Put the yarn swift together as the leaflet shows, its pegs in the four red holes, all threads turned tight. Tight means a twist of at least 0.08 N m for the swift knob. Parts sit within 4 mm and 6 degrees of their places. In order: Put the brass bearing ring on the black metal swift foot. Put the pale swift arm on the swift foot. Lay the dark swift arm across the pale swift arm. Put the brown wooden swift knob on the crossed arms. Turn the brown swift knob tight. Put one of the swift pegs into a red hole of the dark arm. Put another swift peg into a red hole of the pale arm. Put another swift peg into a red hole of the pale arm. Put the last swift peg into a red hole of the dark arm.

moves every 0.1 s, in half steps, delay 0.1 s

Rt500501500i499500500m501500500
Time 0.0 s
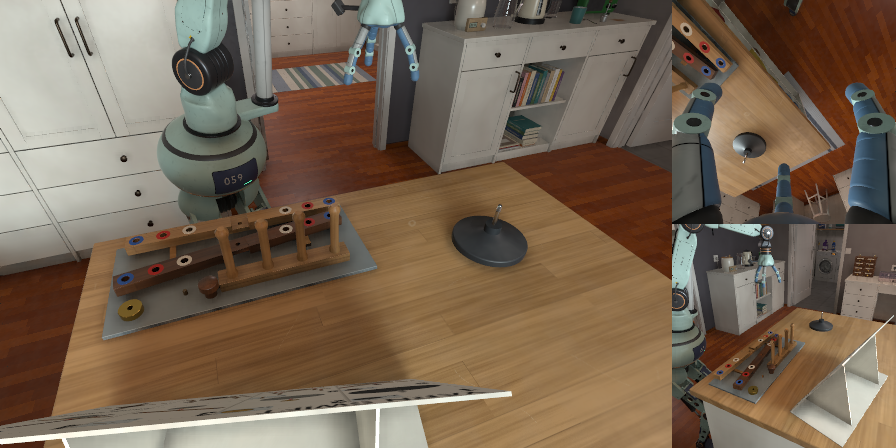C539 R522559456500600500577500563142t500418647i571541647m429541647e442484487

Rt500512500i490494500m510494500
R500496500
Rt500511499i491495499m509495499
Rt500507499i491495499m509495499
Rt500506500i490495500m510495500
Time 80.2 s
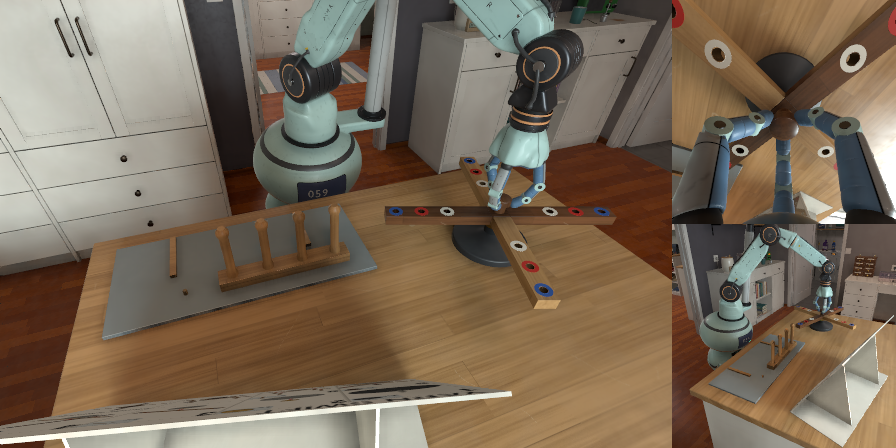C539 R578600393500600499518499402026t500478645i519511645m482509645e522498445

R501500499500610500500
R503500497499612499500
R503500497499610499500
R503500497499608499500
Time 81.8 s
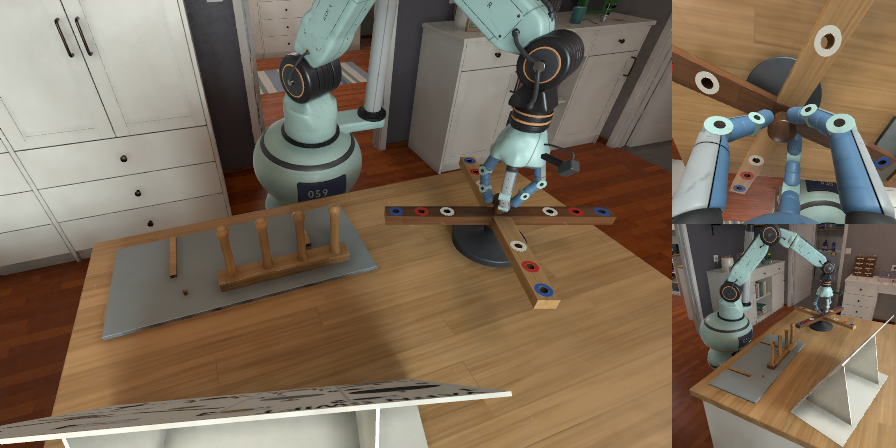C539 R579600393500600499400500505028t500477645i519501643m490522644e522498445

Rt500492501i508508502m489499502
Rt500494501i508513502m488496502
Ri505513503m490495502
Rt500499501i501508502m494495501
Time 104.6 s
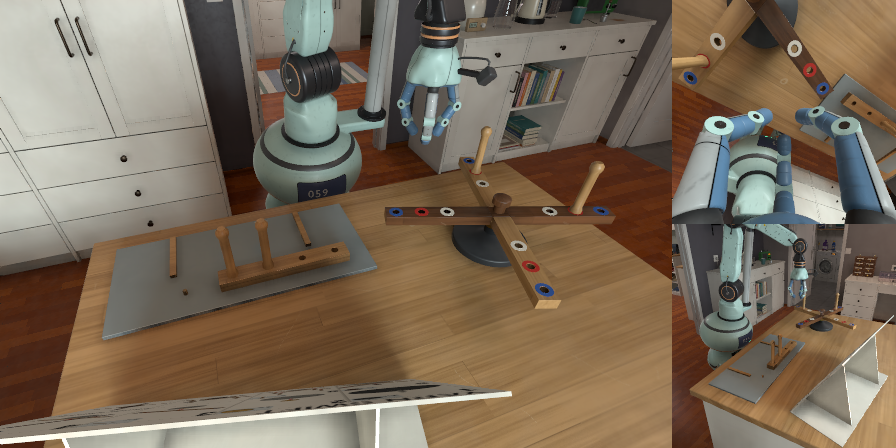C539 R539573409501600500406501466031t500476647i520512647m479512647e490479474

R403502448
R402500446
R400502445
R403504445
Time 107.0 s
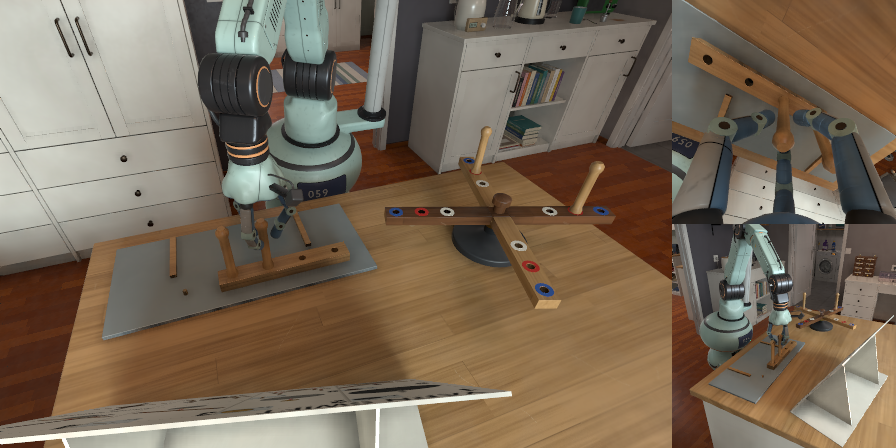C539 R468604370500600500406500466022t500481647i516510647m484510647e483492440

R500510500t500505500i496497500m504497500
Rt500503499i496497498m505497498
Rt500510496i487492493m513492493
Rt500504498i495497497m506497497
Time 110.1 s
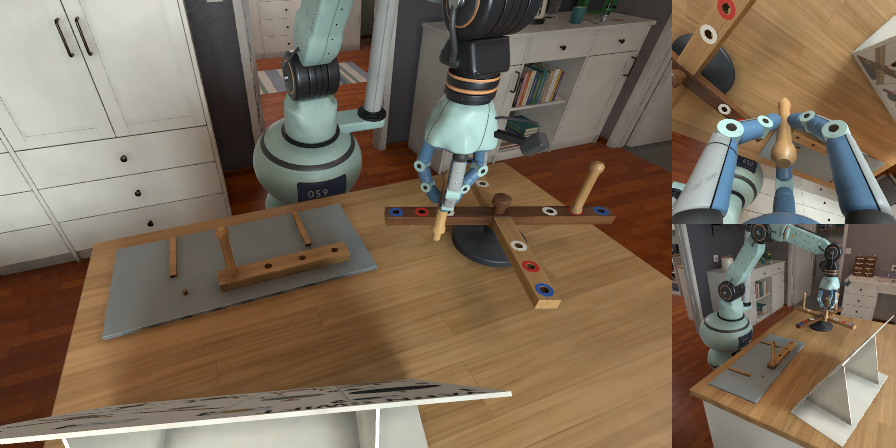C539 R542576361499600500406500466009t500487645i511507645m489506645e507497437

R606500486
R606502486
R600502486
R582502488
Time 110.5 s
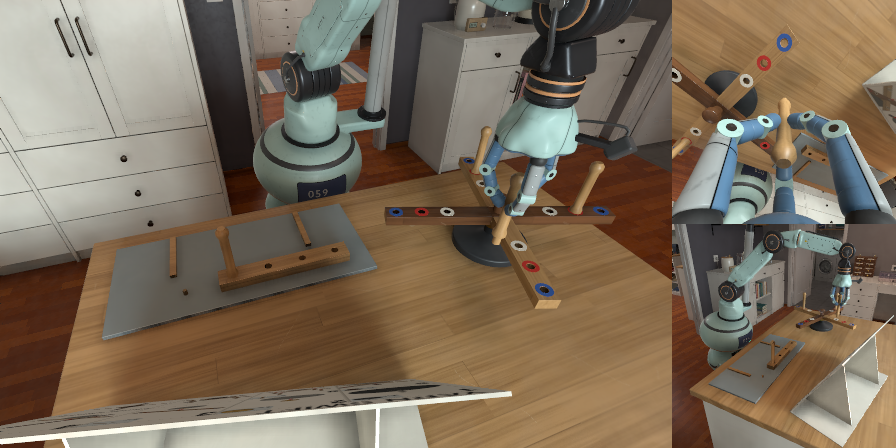C539 R565576358500600500406500466009t500487645i511507645m489506645e519507430

R562500491
R534500497
R510500498
hold
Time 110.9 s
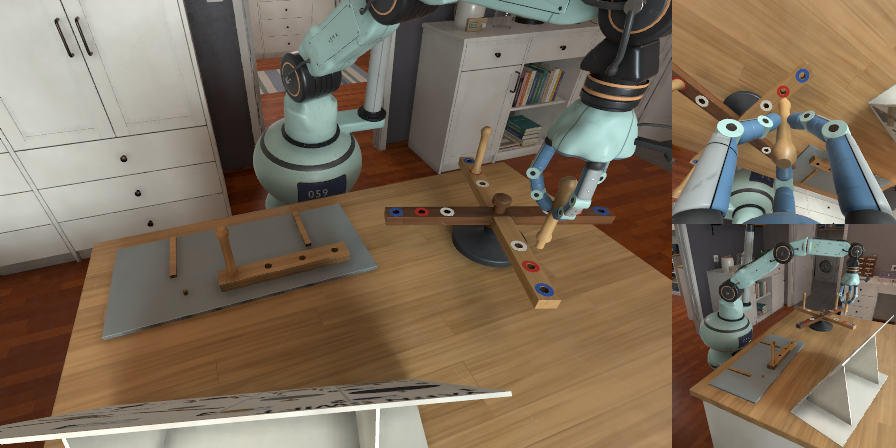C539 R579576356500600500406500466009t500487645i511507645m489506645e528518426

hold
R497514503497500497500
R496530507494500494500
R494536509493500493500
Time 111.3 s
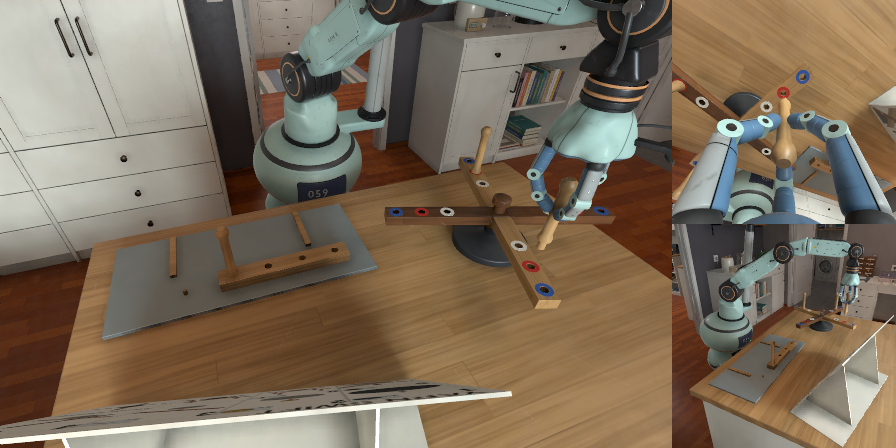C539 R579578356501600499406500466009t500487645i511507645m489506645e527517426

R494538506493500493500
R496532501494500494500
R499522501
R499516501i473483478m527482478
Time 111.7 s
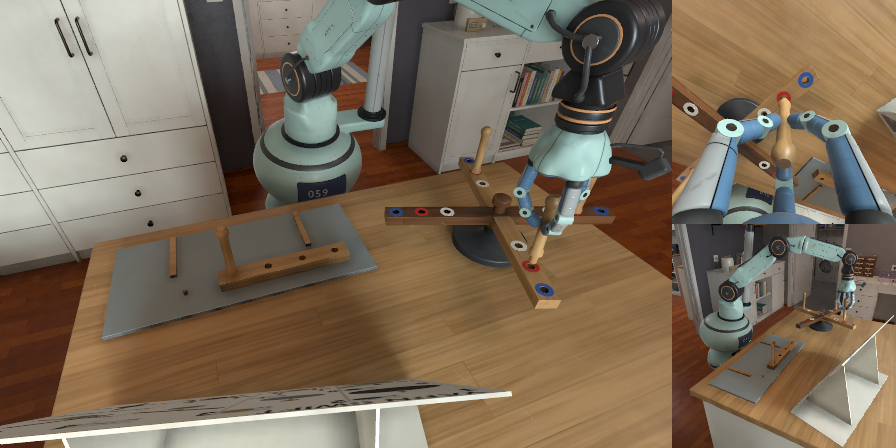C539 R578585357505600495406503466009t500487645i511507645m489506645e524511430

R500512500
R497510503
R497506503
R501506499503500503500
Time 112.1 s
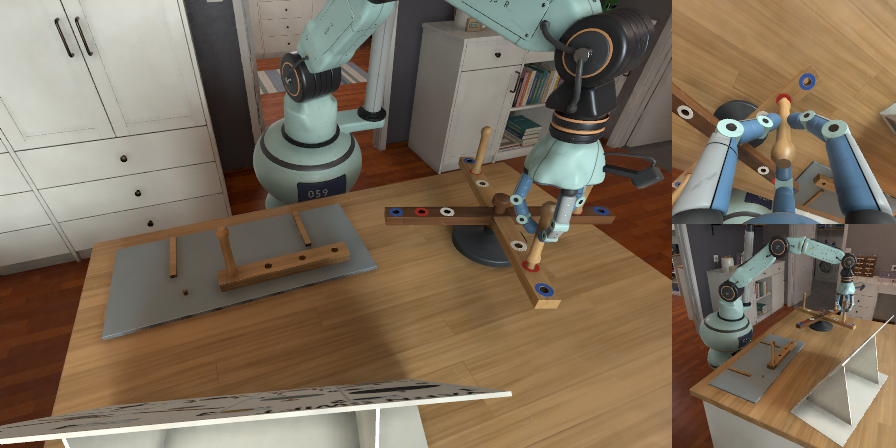C539 R577588357506600494406503466009t500487645i511506645m489506645e524511430

R504508496506500506500
R504506496506500506500
hold
hold
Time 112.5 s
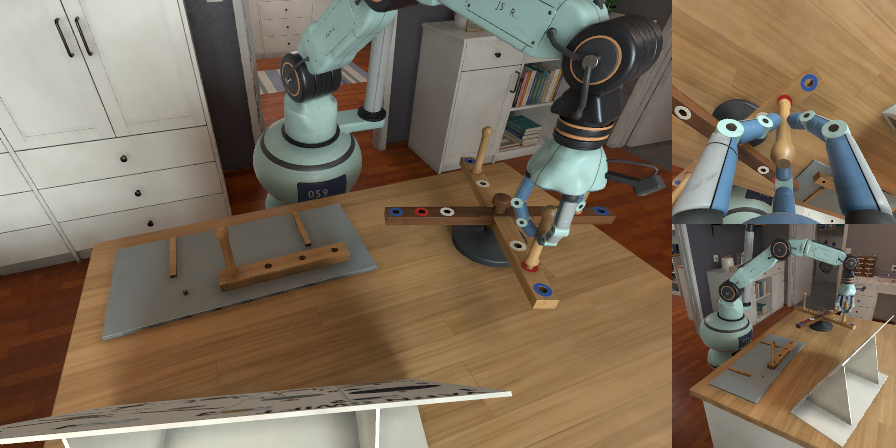C539 R578590357503600497406502466009t500487645i511506645m489506645e526514428

hold
R503506497503500503500
R504514496506500506500t500517490i479487485m521486485
R504516496504500504500t500506497i492495496m508495496
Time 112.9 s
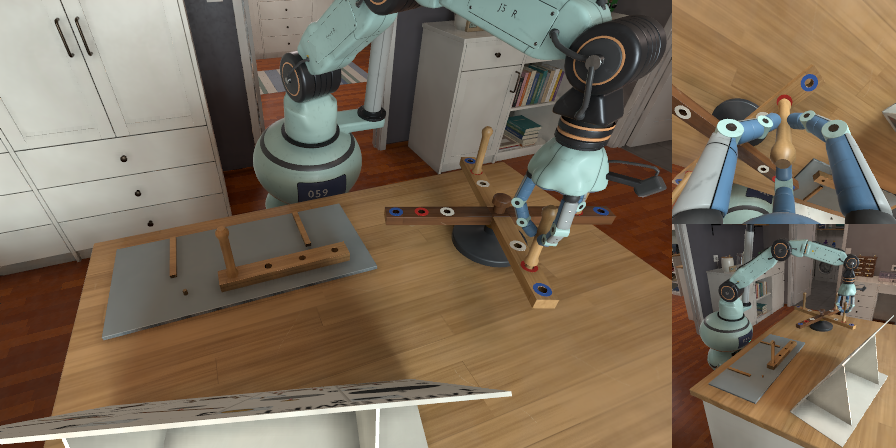C539 R578590357502600498406501466009t500487645i511506645m489506645e526515427

R501510499t500499500i501500500m499500500
Rt500497500i503502500m497502500
Rt500496500i504503500m496502500
Rt500490500i509505500m491506500
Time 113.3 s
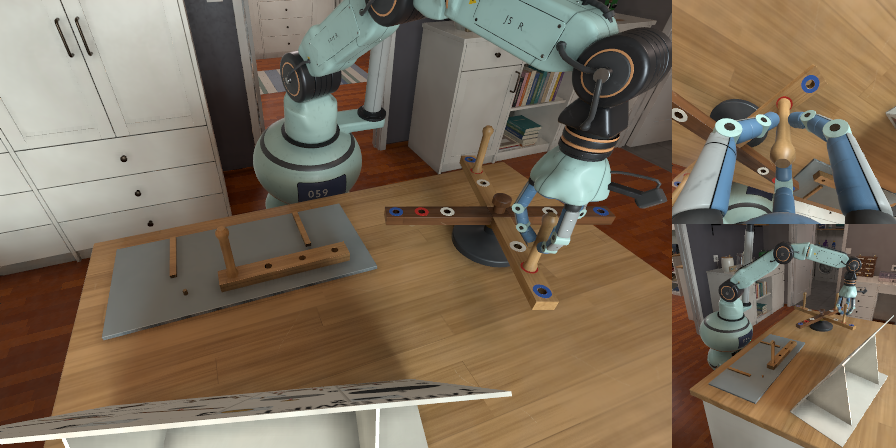C539 R578592356500600500406500466014t500485646i513507646m487507646e528518425

Ri508505501
Rt500494501
hold
hold
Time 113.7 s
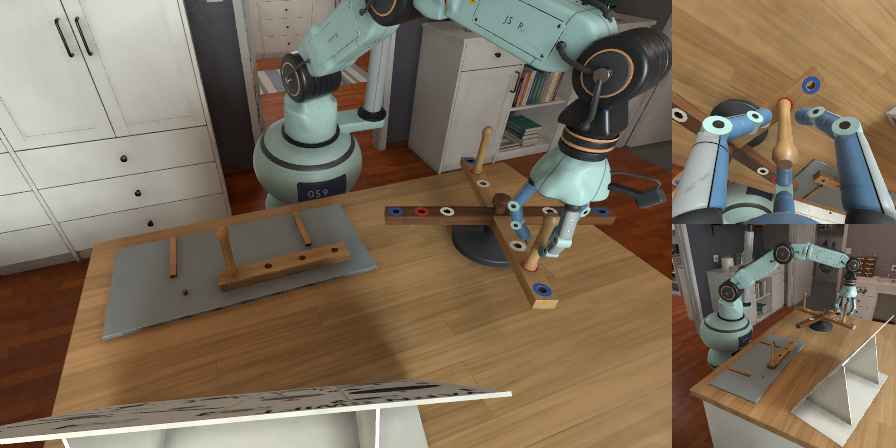C539 R578592356500600500406500466032t500475646i521512646m479512646e528518426

hold
hold
R500474500
R500444500
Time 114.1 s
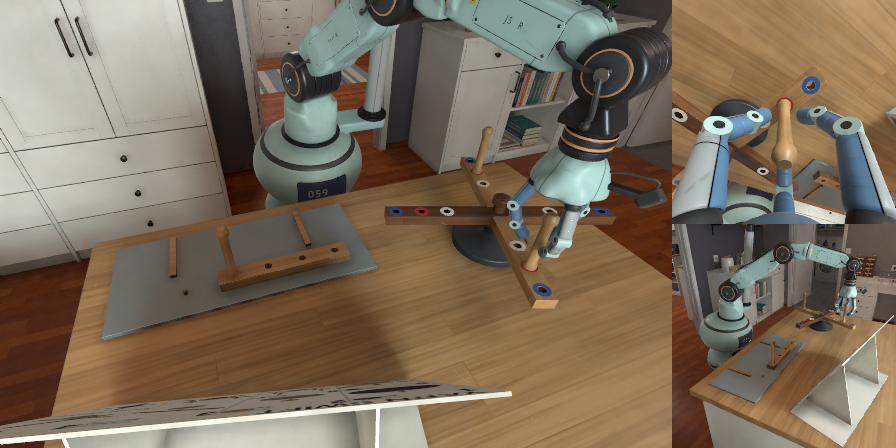C539 R578592356500600500406500466034t500475647i522513646m478513646e528518426

R500420500
R497414500t500501500
R486432500t500505498i495497498m505497498
R469458503t500501500i500499500m499500500
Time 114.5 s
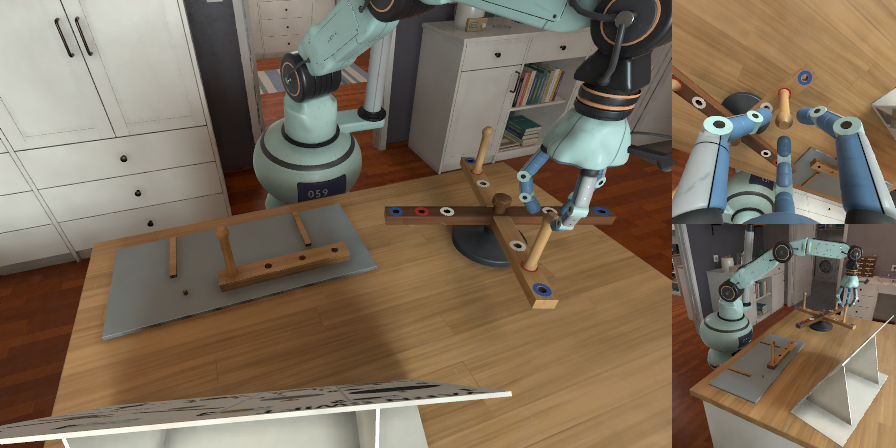C539 R578577356500600500406500466034t500475647i522513646m478513646e527517426

R441482504t500505498i494496498m506497498
R414498505t500498501i501501501m499500501
R398504507
R394506509i503502501
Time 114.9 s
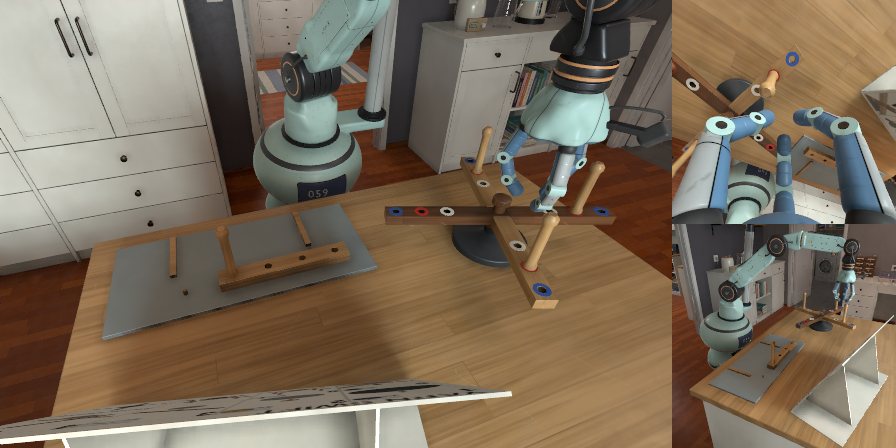C539 R566572357500600500406500466026t500479645i518510645m482511645e519508430

R391504509m499501501
R391502509
R391502509
R391502509
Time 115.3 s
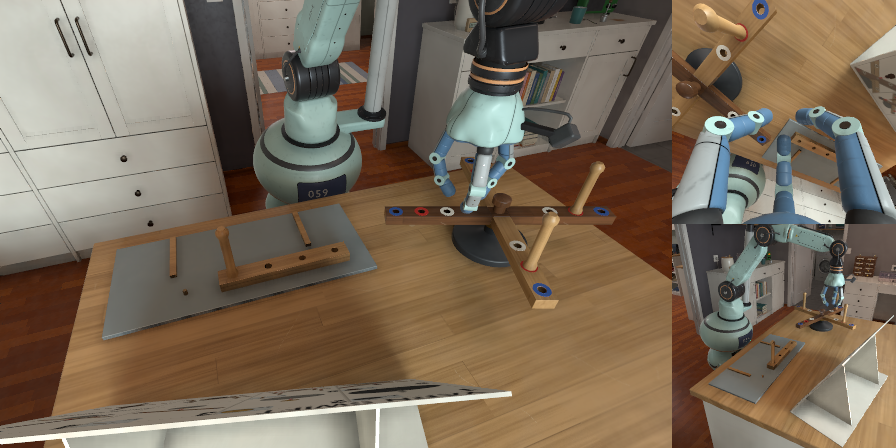C539 R540573359500600500406500466032t500476647i521512646m479512647e504495438

R393500507
R391500509
R388500509
R390500507
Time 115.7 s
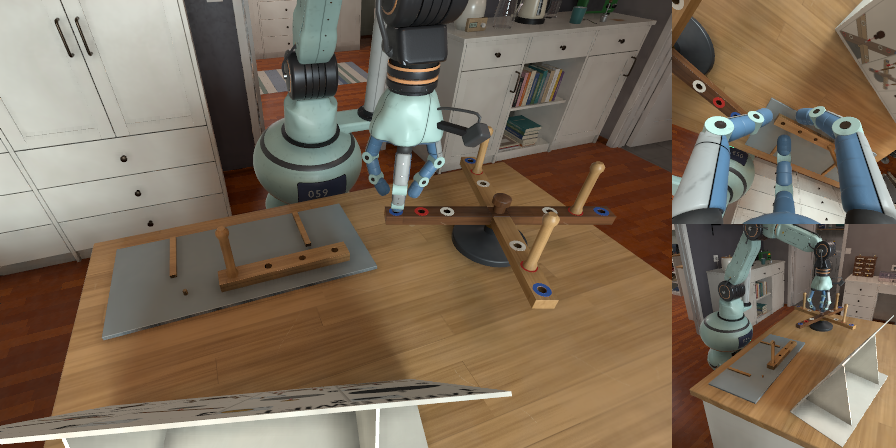C539 R519573360501600500406501466032t500476647i521512646m479512647e498491442

R390502507
R394508509
R391514509
R394520509
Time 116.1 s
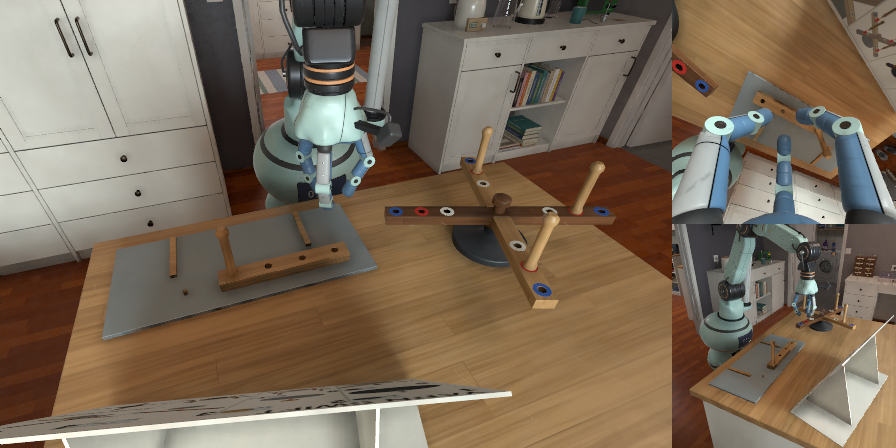C539 R495574362501600500406501466032t500476647i521512646m479512647e490489445

R395526507
R395532507
R398534507
R398534507
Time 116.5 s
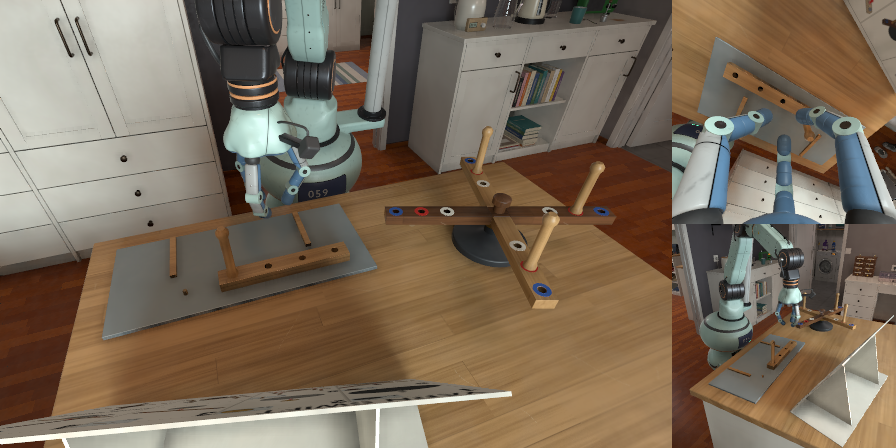C539 R472579363501600500406501466032t500476647i521512646m479512647e484489444

R417528505
R438520504
R469510503
R490504502
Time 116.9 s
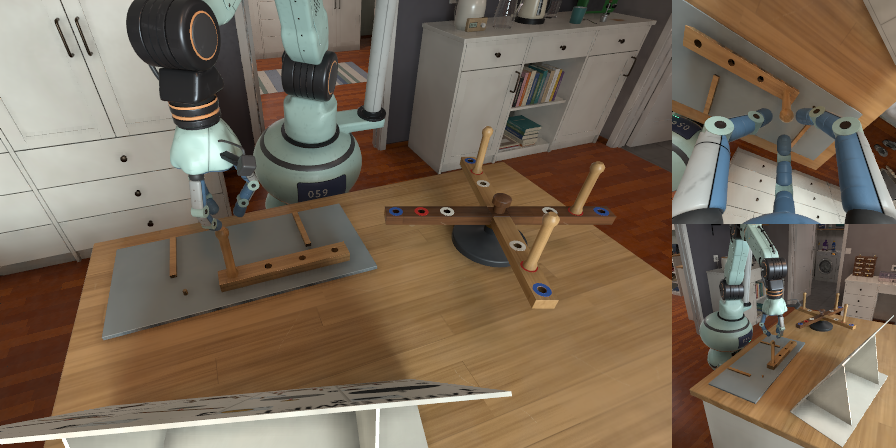C539 R454585364500600500406501466032t500476647i521512646m479512647e478491441

hold
hold
R501520501
R500544503
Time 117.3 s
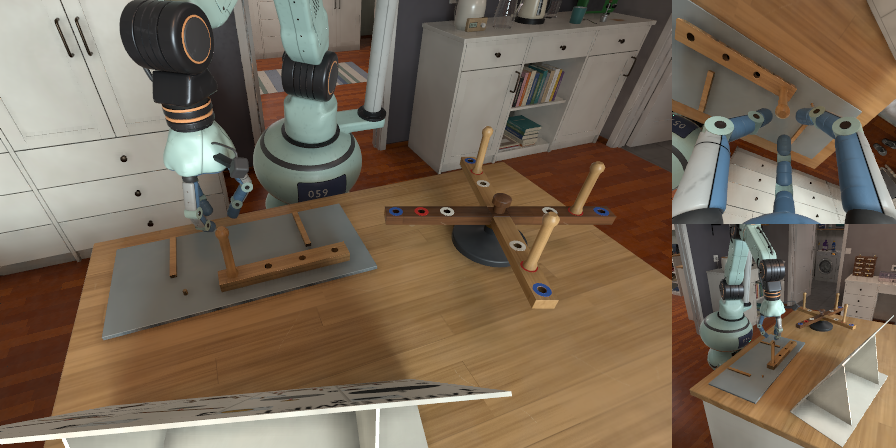C539 R453586365500600500406500466032t500476647i521512646m479512647e478491441

R500564503
R501570501t500505500i495497500m504497500
R501564501i491495500
R500550500t500505500i494497500m505497500
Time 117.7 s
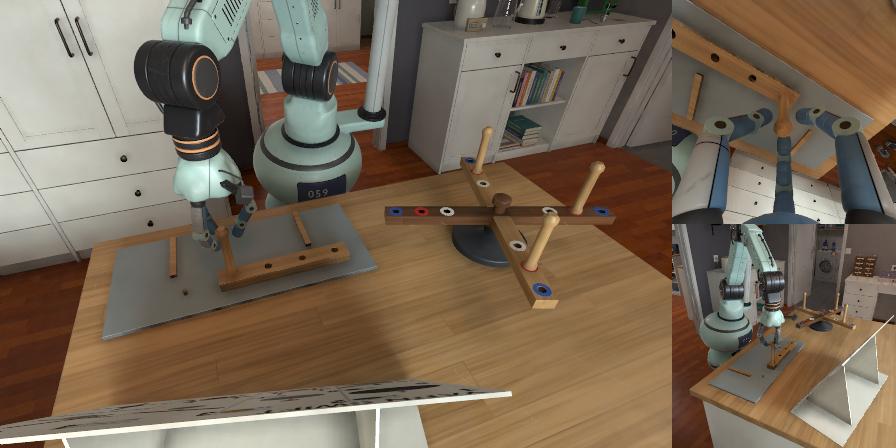C539 R453598365500600501406500466030t500477647i520512646m480512647e477494437

R500530500t500505500i496497500m505497500
Rt500505500i497498500m505497500
Rt500504499i495497498m505497498
Rt500510495i486492493m513493493
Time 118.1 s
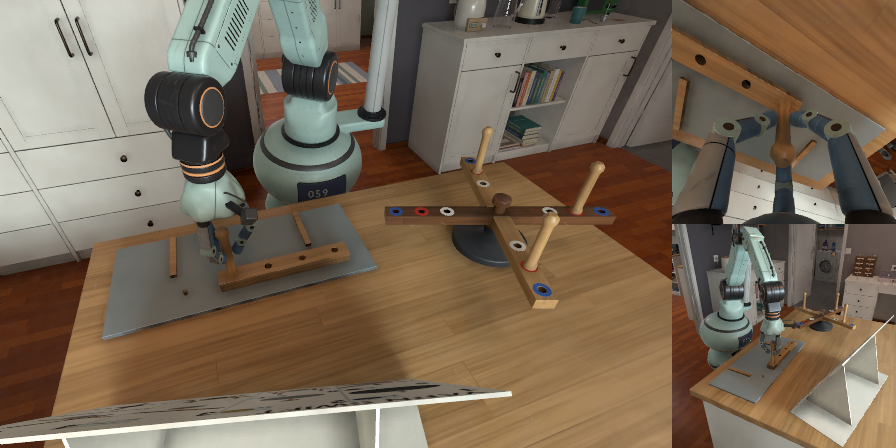C539 R453605365500600500406500466016t500484647i514508647m486508647e476496434

R500500500499500499500t500505498i494497497m507496497
Rt500514493i484491490m517491490
Rt500522487i475485480m527485480
Rt500524486i472483478m530484477
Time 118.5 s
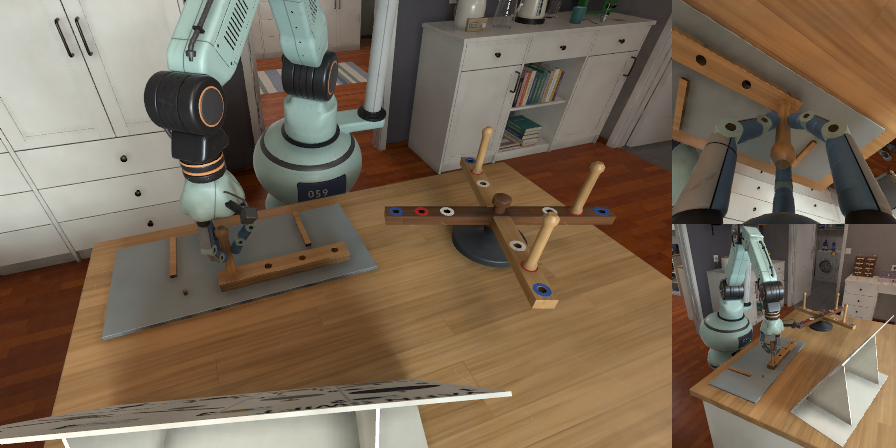C539 R453605365500600500406500466011t500486646i511507646m488506646e476496434

hold
hold
R500472500t500522486
R504444501
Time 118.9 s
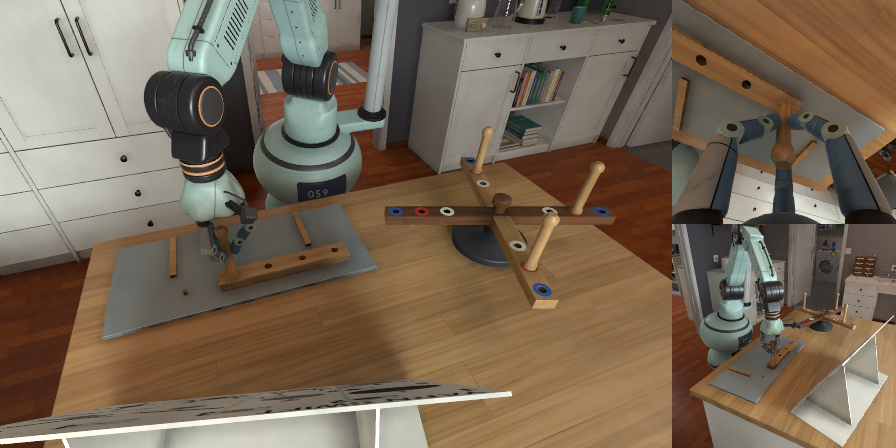C539 R453605365500600500406500466009t500488645i510506645m488506646e476496434

R523430508
R547428515
R567432520
R581440526
